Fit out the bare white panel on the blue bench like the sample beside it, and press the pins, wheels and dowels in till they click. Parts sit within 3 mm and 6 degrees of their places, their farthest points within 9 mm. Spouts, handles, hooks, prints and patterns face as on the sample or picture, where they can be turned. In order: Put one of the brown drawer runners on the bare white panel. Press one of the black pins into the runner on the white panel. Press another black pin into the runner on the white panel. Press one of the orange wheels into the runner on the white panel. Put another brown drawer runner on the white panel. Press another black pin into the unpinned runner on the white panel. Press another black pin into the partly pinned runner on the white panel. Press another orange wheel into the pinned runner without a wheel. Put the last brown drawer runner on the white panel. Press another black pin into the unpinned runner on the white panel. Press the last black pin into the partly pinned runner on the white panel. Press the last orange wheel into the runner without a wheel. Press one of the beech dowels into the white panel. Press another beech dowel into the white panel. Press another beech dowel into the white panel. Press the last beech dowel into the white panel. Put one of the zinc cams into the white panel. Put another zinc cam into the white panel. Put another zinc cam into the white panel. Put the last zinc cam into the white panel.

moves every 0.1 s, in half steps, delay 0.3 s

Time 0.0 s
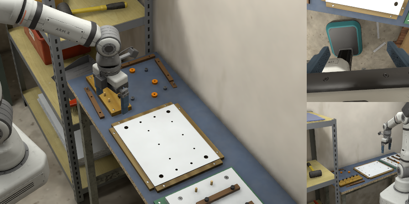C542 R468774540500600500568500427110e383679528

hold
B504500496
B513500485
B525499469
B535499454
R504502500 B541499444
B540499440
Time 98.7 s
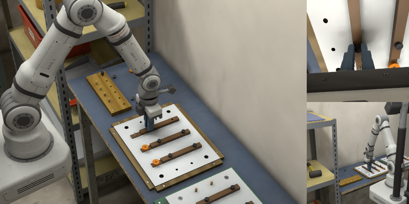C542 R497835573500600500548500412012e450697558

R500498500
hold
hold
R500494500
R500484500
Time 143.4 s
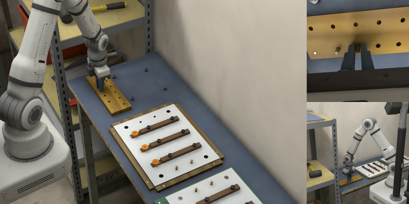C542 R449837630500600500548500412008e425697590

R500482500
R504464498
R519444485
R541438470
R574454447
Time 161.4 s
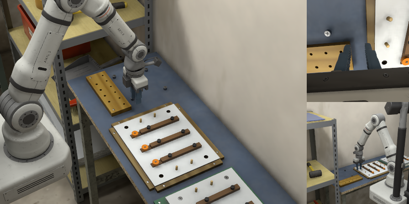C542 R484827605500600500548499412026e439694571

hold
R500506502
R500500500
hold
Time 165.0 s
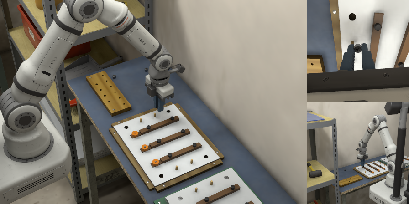C542 R508827587499600500559501419013e451698563

R593502392498488500500
R591502392498488498500
R582506402500488498500
R568508417500490498500
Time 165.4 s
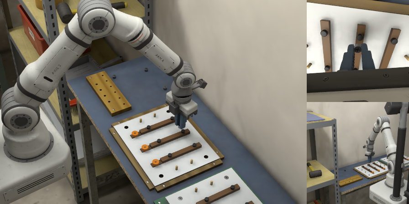C542 R526826564500600501565501424013e461703552

R546510446
R525506473498498500500
R508502492
hold
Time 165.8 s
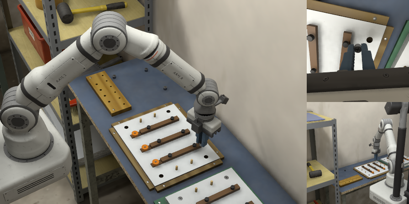C542 R543828544500600501571501430013e470711542

hold
hold
R498508502
R496516502
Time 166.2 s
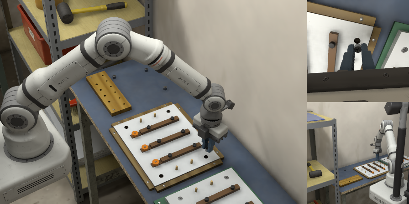C542 R546828540500600500572500430013e472714541

R496522500
R498522500
R500522500
R500524500
R500522500
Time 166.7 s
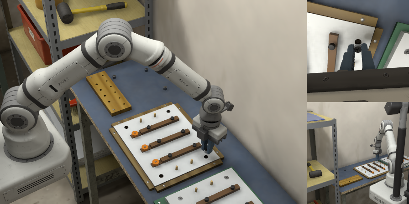C542 R546831541500600500572500430013e473715541

R498518500
R500512500
R500510500
R500506500
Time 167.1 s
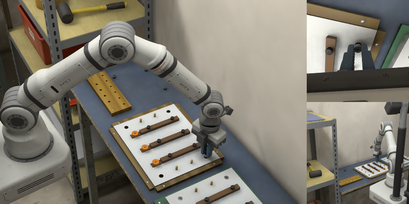C542 R545836541500600500572500430013e475717541

hold
hold
hold
hold
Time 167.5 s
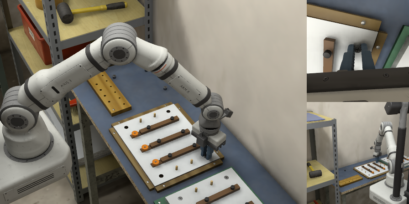C542 R546838541500600500572500430013e476718541

R500500500500500500513
hold
hold
hold
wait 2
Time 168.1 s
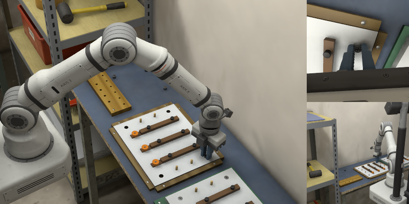C542 R546838541500600500572500430018e476718541

R500492500
R500480500
R496460508
R491444522
R480446553500504500500
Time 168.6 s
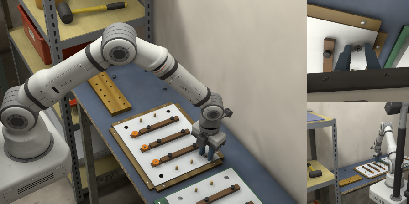C542 R546838541500600500572500430026e476718541

R468464588500508500500
R459484614500512500500
R454496626500512500500
R452498630500512500500
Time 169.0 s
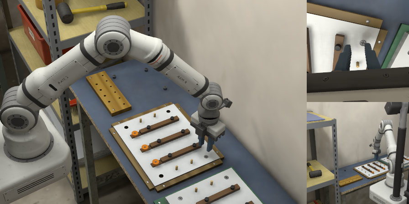C542 R544828545500600500571500430026e471712543

R452500632500512500500
R452500632502512500500
R452500630502512500500
R452498630502512500500
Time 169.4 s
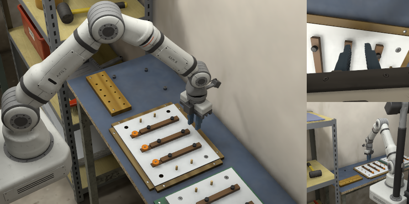C542 R535826570500600500565500424026e465708556

R452500630500512500500
R454502632500512500500
R454504630500512500500
R456512622502512502500
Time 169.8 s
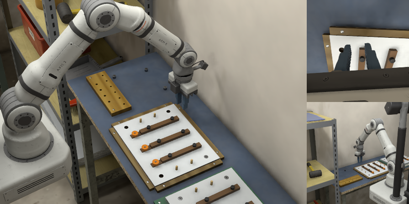C542 R526826597500600500558500419026e460708569

R459526608502510502500
R472532581502508500500
R482530547
R493518518
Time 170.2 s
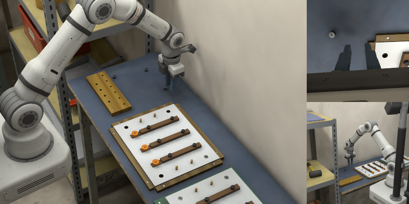C542 R516827623500600499551499414026e456711582

R498508504
hold
hold
hold
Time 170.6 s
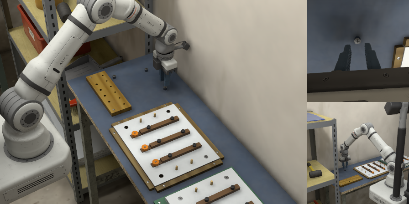C542 R512833635500600500548500412026e456716590

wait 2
R502504500
R504512502
R506524502
R504532502
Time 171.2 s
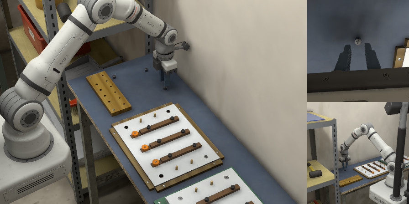C542 R512833635500600500548500412026e456716590

R502528500
R500518500
R500508498
hold
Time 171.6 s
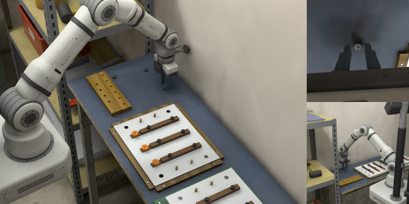C542 R513839635500600500548500412026e458719591

hold
R500500500500500500474
hold
hold
R498498500
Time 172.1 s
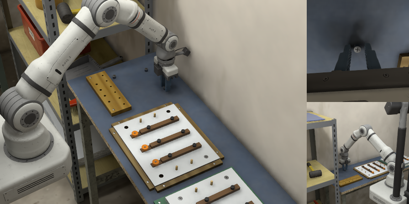C542 R513840635500600500548500412026e459720591

hold
hold
hold
hold
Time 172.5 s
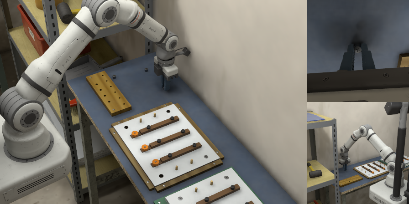C542 R513840635500600500548500412013e459720592

R500484500
R500464498
R499440482
R498432460500498500500
R496446422500496500500
R493472388500492502500
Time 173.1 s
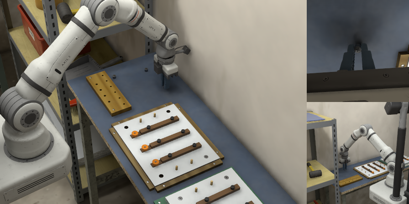C542 R513837635500600500548500412013e457718591

R492492366498492502500
R493496360498492500500
R493500360498492500500
R491500358500490500500
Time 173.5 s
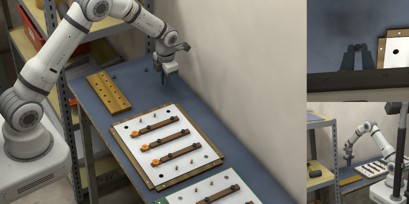C542 R512827621500600501551500414013e454708581

R491500358500490500500
R491498358498490500500
R493498358498492500500
R493500358498492500500
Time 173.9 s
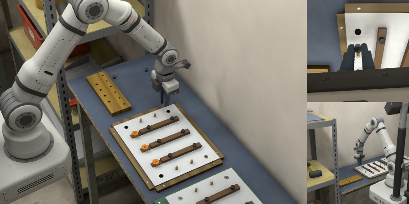C542 R511827593500600501556501417013e453701566

R493500358498492500500
R491500358498490500500
R493500358500490500500
R493502360500492500500
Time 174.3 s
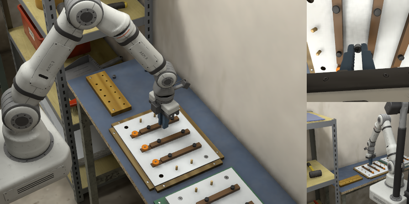C542 R509827564500600501561501421013e451696552

R494506374498492500500
R495508394498494500500
R499510430498496500500
R500508464
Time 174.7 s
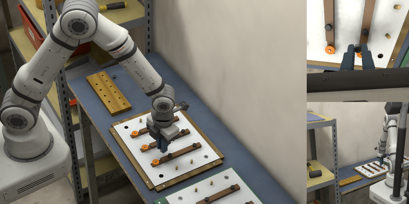C542 R507827536500600501566501425013e450695538

R501504488
hold
hold
hold
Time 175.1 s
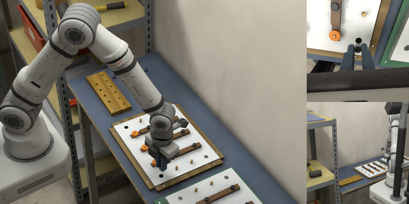C542 R506829520500600500568500427013e451696530

hold
R500508502
R498516502
R498520502
R500520502
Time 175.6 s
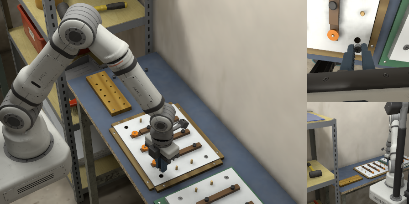C542 R506829520500600500568500427013e451696530

R500524500
R500526500
R500522500
R500516500
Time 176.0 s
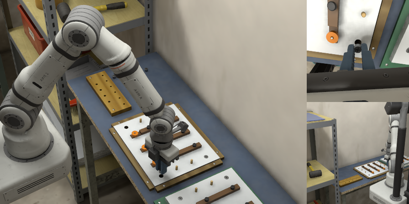C542 R506832520500600500568500427013e454698530

R500512500
R500510500
R498506500
hold
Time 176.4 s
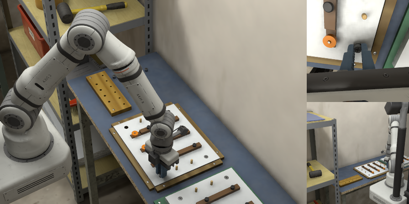C542 R506837520500600500568500427013e457700529

hold
R500500500
hold
R500500500500498500513
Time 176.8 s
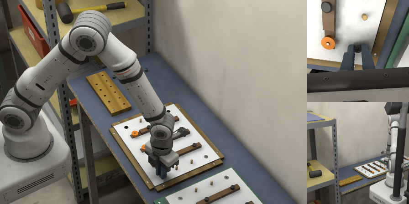C542 R506838520500600500568500427013e458701529

hold
R500500500500500500500
hold
R500492500
R500478500
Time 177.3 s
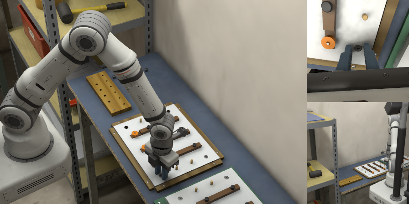C542 R506838520500600500569500427026e458701529

R496460508
R491446522
R482448551500502500500
R470464585500506500500
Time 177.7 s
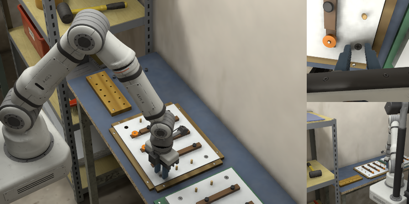C542 R506836520500600500568500427026e457700529

R461484612500506500500
R456494626500506500500
R454498630500508500500
R452500630502508500500
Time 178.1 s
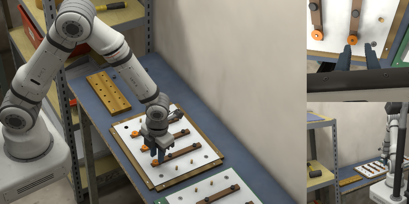C542 R502827532500600500566500425026e448694535

R454500630502506502500
R454500630502506502500
R454502632500508500500
R454502632500508500500
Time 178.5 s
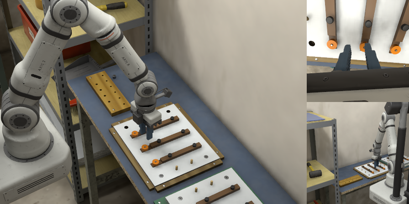C542 R493826559500600500563499422026e443691548

R454500632502508500500
R454500632502506500500
R454500634502506500500
R454502634502508502500
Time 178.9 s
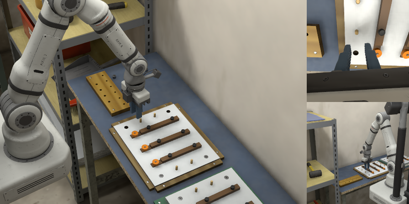C542 R484826585500600499559499419026e438690560

R454502634502508502500
R454500632502508500500
R454502634502506500500
R454504632502506500500
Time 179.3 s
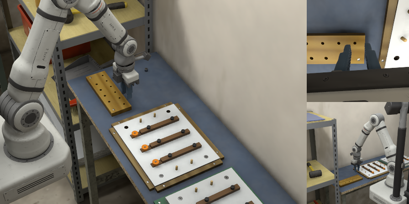C542 R475827612500600499554500416026e434692573

R458514624500506500500
R463528610500506500500
R474534583502504502500
R486530549
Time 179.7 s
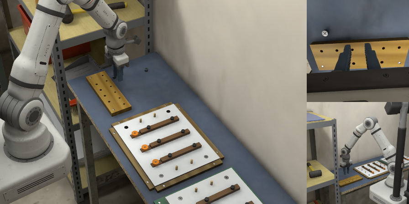C542 R465827638500600500550499414026e430697587

R495520520502502500500
hold
hold
hold
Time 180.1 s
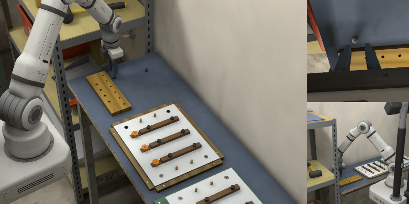C542 R461833652500600500548500412026e429705598

hold
R502506502
R504512506
R504524506
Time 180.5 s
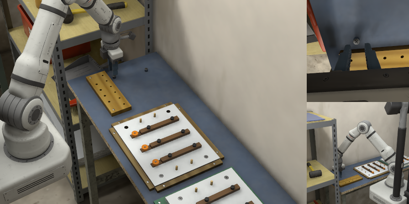C542 R461833653500600500548500412026e429705599

R502530504
R500528502
R500518502
R500510500
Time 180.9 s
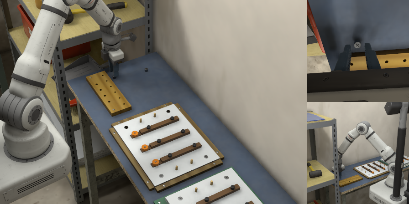C542 R461837654500600500548500412026e430707601

hold
hold
R500498500500500500474
hold
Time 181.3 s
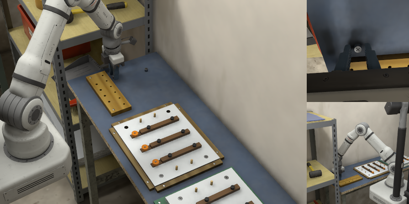C542 R461840654500600500548500412026e431710603

hold
hold
hold
hold
hold
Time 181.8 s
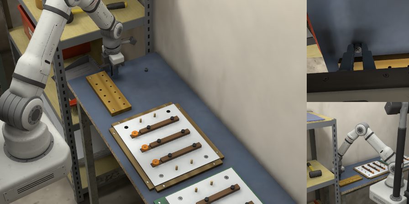C542 R461840654500600500548500412013e431710603

hold
R500482500
R502462498
R513438483500504500500
R532432466500510500500
R561448439500520500500
R584474416500528500500
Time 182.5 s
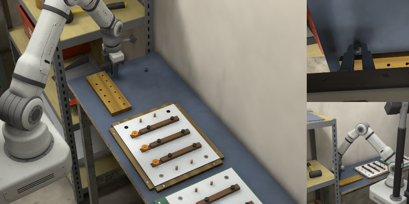C542 R462837654500600500548500412013e431708601

R597494399500534500500
R601498395500534500500
R601500395498534500500
R603500395498534500500
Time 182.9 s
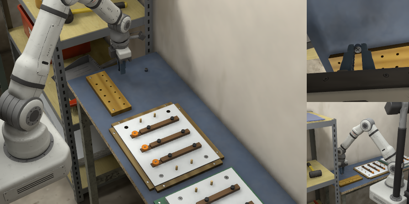C542 R472827643500600500537500407013e433701591

R605502395498536500500
R603502397500534498500
R594504406500530498500
R580508418498526498500
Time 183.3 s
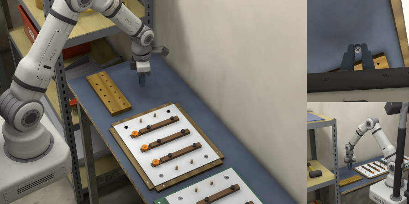C542 R493827622499600500513500401013e444701580

R554510445498518500500
R529508473498510500500
hold
R502500498
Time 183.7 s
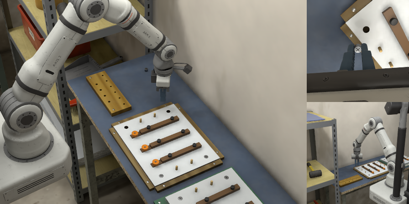C542 R512827602500600501491501400013e454703571

hold
hold
hold
R500508500
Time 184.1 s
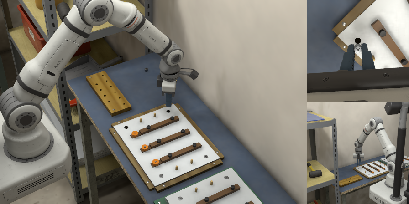C542 R515829598500600500487500401013e456705570

R500516500
R500522500
R498520500
R498522500
R500524500
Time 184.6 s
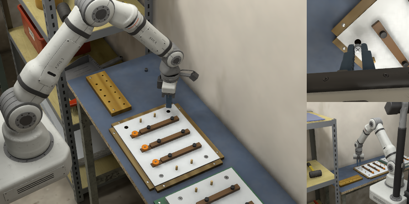C542 R515831598500600500487500401013e457705570

R500522500
R500516500
R500512500
R500512500
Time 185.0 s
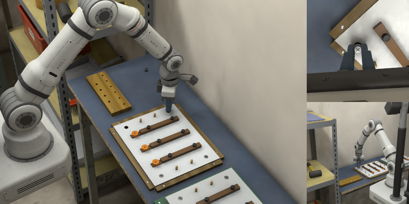C542 R515836598499600500487500401013e459708571

hold
hold
hold
R500500500500500498513
